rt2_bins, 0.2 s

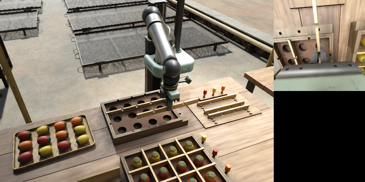R 583 -260 98, 0 1 -100, 100 -2 0, 7. Base. Camera 1297 -694 802, -76 28 -59, 36 93 -1

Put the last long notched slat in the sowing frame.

0 117 92 129 129 128 128 254 128 128 128
